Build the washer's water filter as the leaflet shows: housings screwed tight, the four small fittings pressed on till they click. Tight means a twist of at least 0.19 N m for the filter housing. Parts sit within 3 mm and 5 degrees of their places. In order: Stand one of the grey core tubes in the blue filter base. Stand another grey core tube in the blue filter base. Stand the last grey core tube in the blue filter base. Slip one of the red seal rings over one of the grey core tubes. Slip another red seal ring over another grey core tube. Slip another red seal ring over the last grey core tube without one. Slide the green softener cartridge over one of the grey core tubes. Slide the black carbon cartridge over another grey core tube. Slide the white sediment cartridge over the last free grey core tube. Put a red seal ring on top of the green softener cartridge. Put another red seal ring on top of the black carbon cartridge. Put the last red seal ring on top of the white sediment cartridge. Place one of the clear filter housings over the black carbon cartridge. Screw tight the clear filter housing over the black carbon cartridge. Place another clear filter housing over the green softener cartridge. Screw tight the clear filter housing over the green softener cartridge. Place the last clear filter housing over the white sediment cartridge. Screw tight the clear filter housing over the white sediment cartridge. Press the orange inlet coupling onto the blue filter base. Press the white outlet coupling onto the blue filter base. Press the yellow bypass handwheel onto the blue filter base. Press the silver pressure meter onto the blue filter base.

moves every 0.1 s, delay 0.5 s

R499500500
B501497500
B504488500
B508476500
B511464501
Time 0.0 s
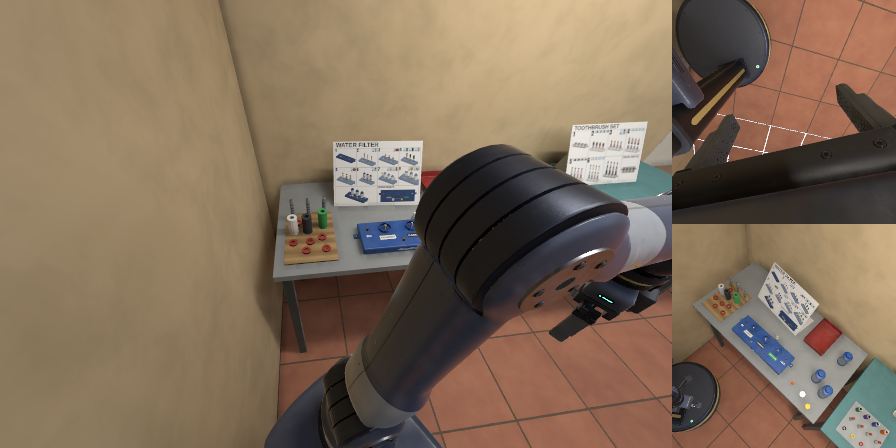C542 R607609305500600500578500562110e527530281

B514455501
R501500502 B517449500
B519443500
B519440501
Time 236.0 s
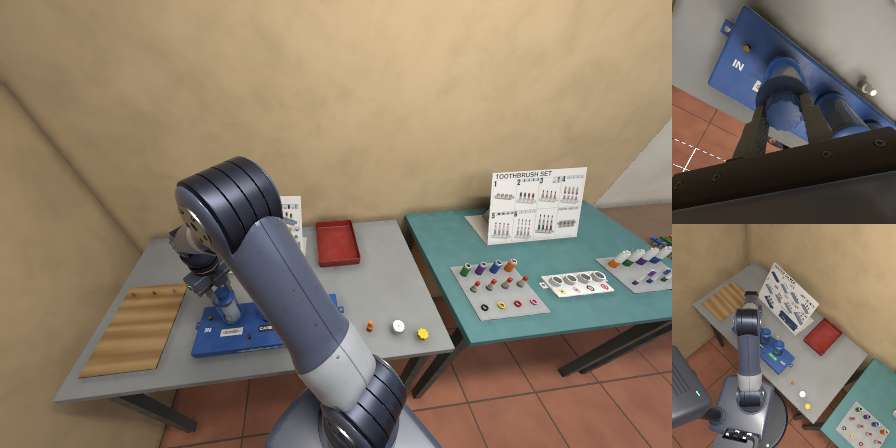C542 R415659348500600500560500580037e466546308

R501499501501555499500
R501499501500555499500
R501499501500555498500
R501499501500554498500
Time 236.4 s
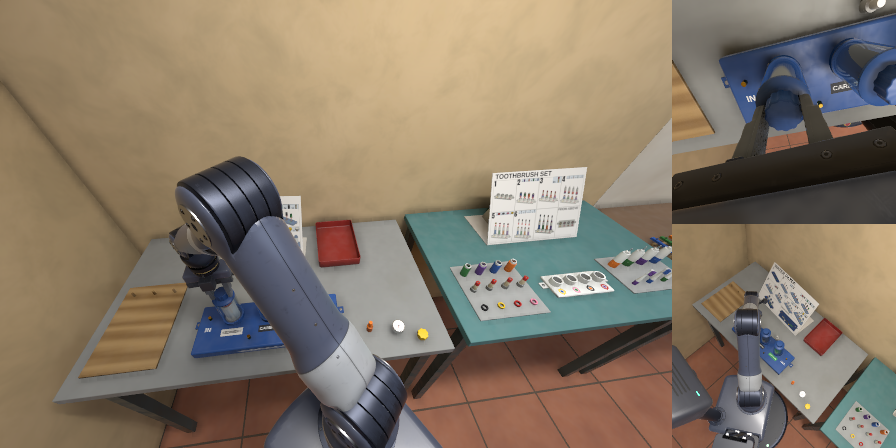C542 R415659348499600499600501508037e466546308

R501499501500554499500
R502499501500554499500
R502499500500553499500
R502499500499542499500
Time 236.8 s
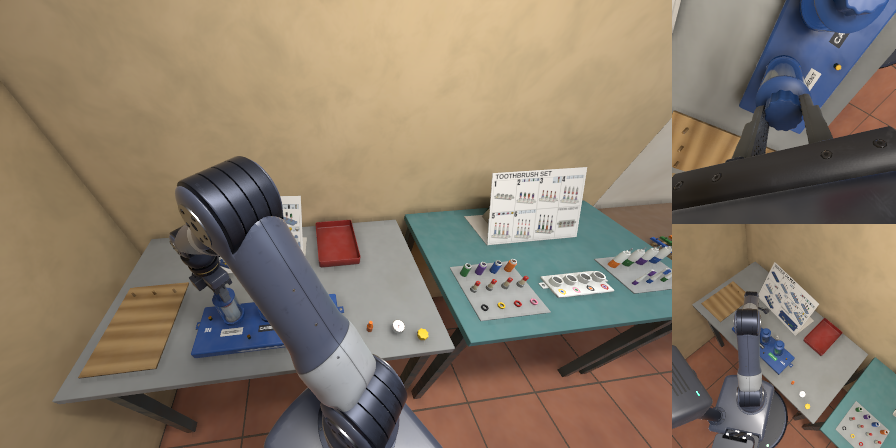C542 R415659348499600500573501432037e467546308

R502499500499528499514
R502499500499514499508
hold
hold
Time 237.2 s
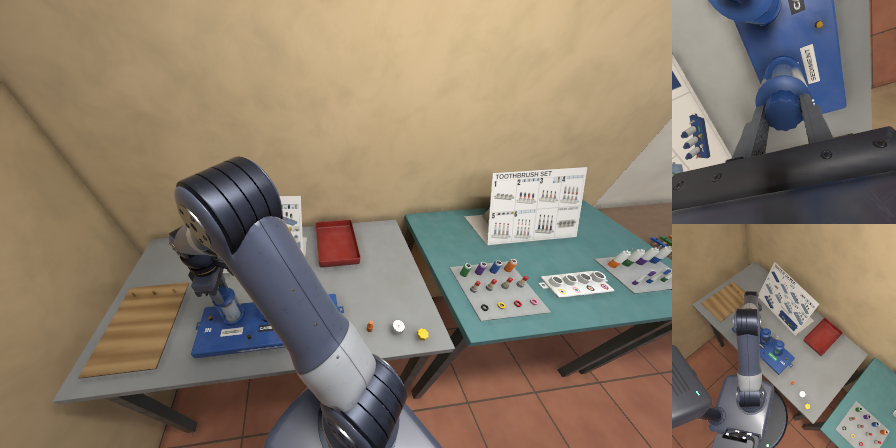C542 R415659348499600501500501400037e467546308

hold
hold
R501499500500477500500
R501499500500453501500
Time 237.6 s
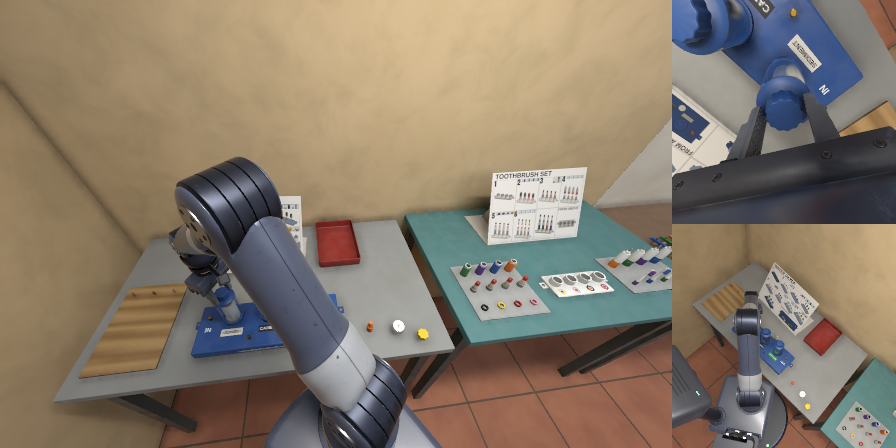C542 R415659348500600500464500407045e466546308

R501500499500445501500
R501499499500446500500
R501499500500445500500
R501499500499445500500
R501500500499445500500
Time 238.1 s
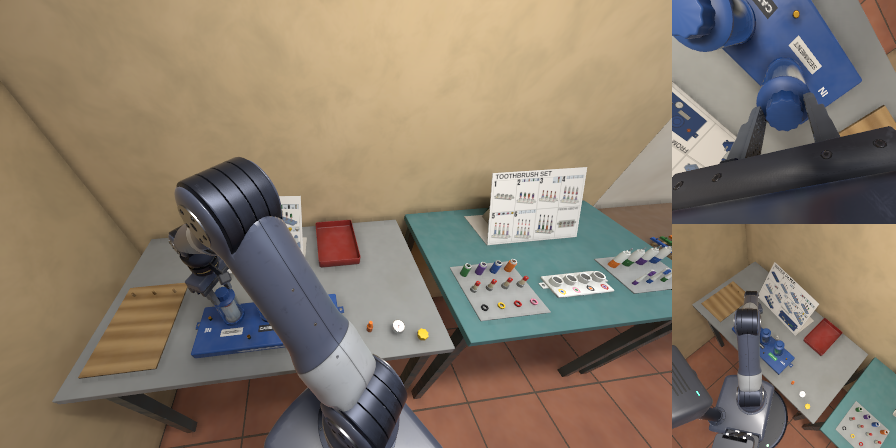C542 R415659348501600500478500403045e466546308

R501500500500445501500
R501499500500446501500
R501499500499445500500
R501499500499445500500
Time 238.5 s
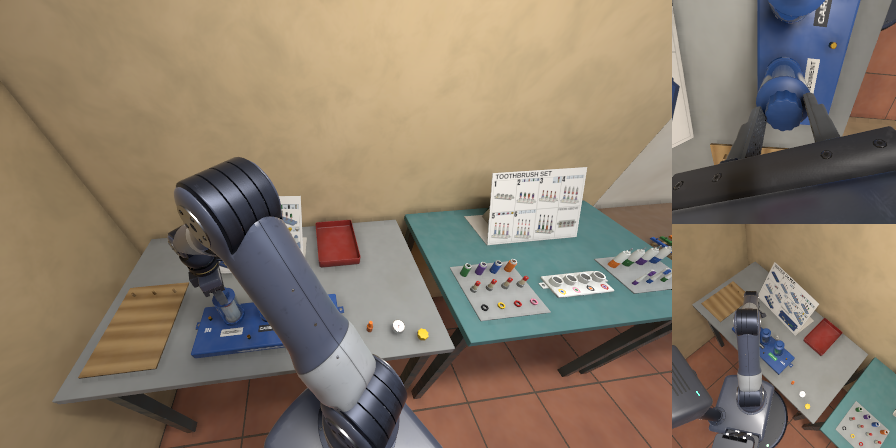C542 R415659348500600500557500418045e466546308

R501499499500445500500
R501499499500445501500
R501500500500445501500
R501500500500445500500
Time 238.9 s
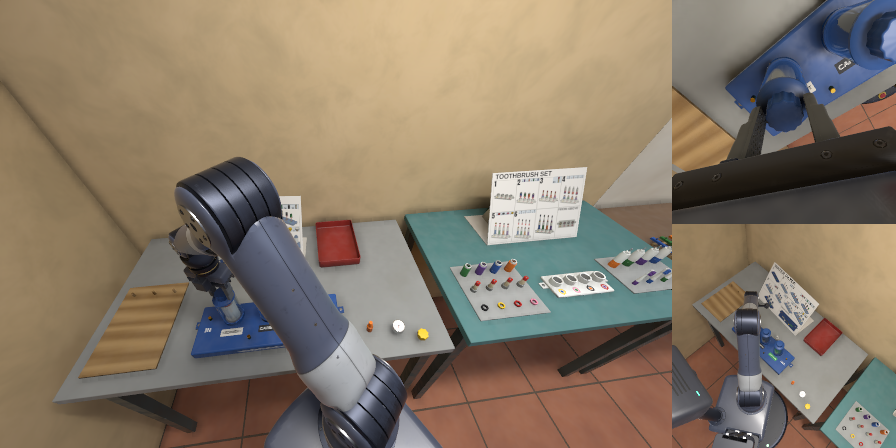C542 R415659348500600500599500487045e466546308

R501499500500445500500
R501499500499445500500
R501499500500445500500
R501499500500446500500
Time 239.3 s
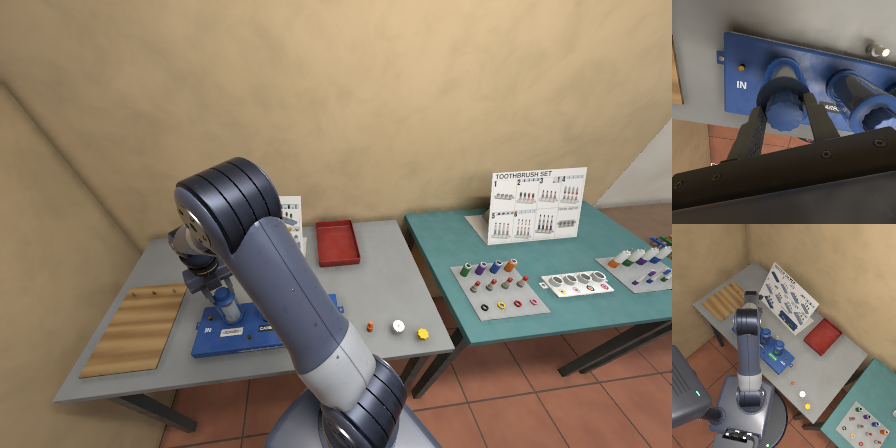C542 R415659348500600500576500565045e466546308

R501499499500446500500
R501500500499445501500
R501500500499445501500
R502499500500445500500
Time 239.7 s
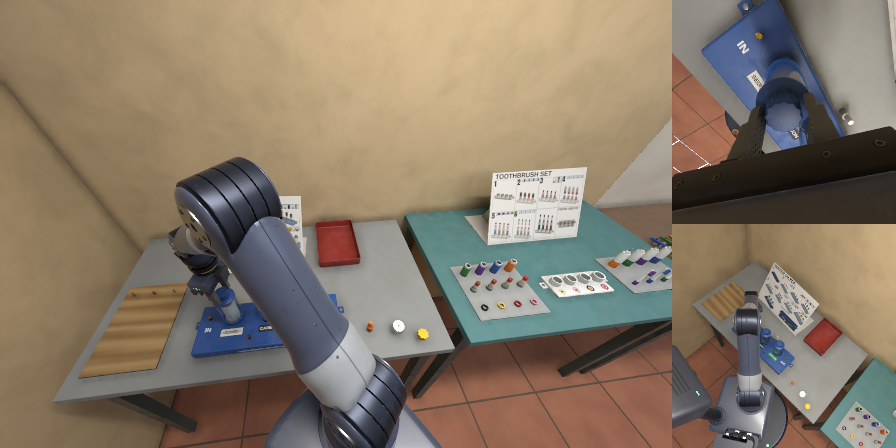C542 R415659348500600500502500600045e466546308

R501499499500445500500
R501499499500445501500
R501499500500447501500
R501499500500459500500
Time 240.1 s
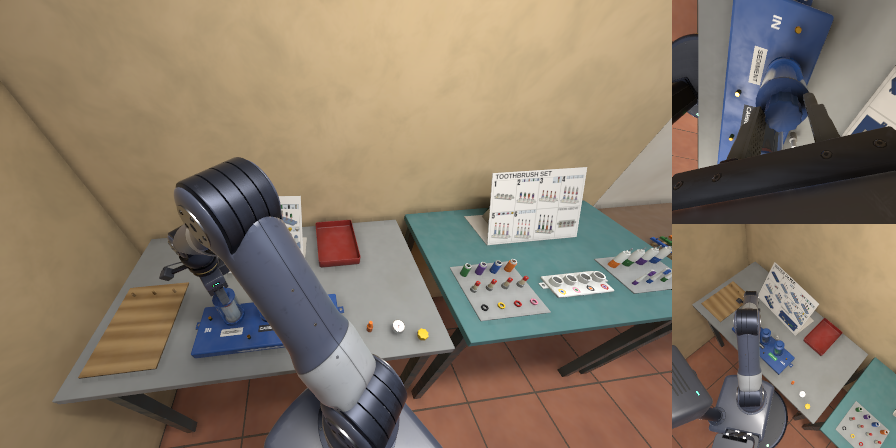C542 R415659348500600500428500569045e466546308

R501500500500473500500
R501500500500486500500
hold
hold
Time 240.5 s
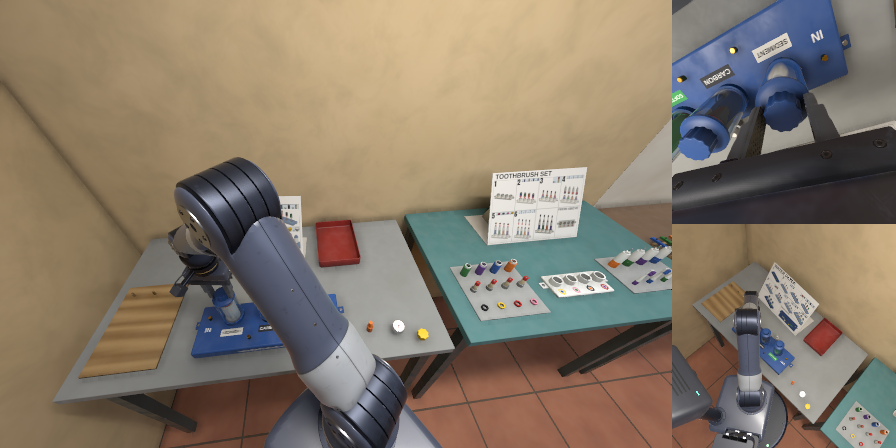C542 R415659348500600500400500492045e466546308

R501499500500501500479
hold
hold
hold
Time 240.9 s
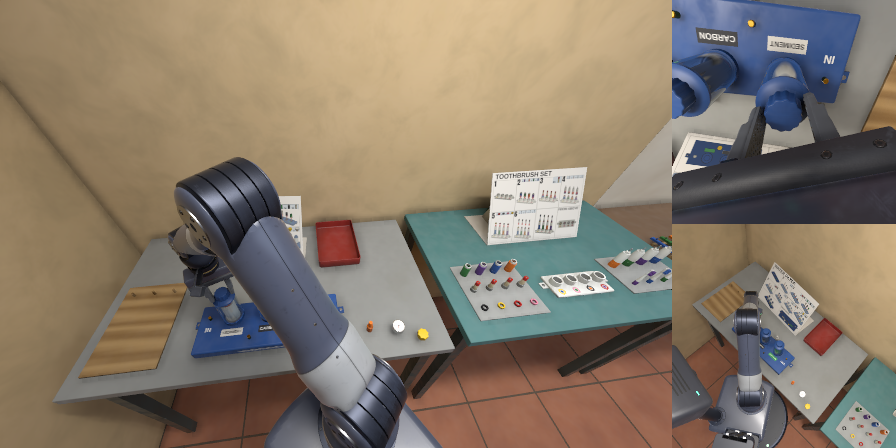C542 R415659348500600500414500450045e466546308

R501499499500504501500
R501499499500523501500
R501500499500544500500
R501500499500553500500
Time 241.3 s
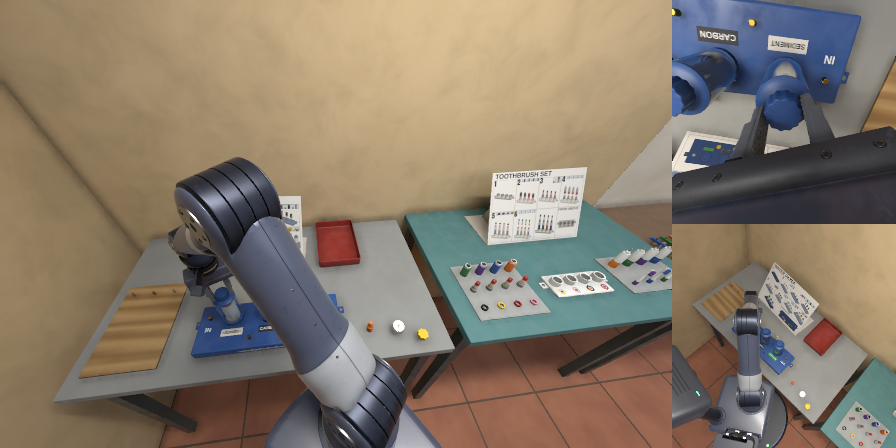C542 R415659348501600500414501450037e466546308

R501500499500555500500
R501500499500555500500
R500500499501555500500
R500500499501555500500
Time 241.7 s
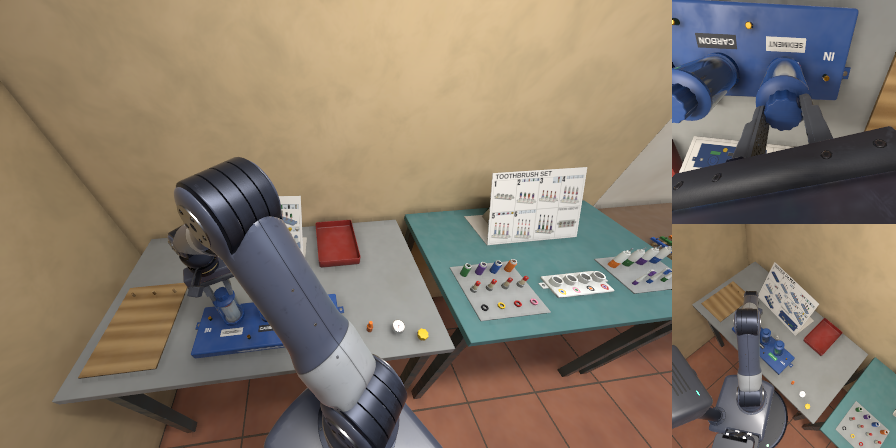C542 R415659348501600500407501463036e466546308

R500500500500555500500
R500500500500555500500
R500500500500556500500
R500500500500555499500
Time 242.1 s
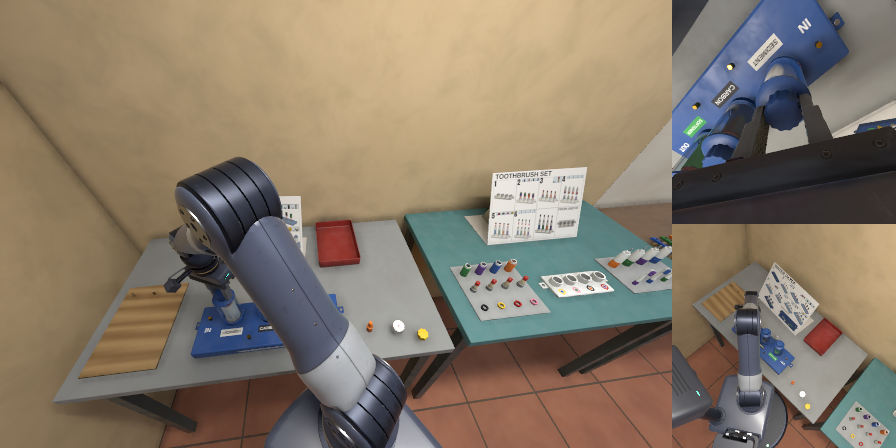C542 R415659348500600500409500542036e466546308

R500500500500555499500
R500500500500556500500
R500500500501555500500
R500500501501555500500
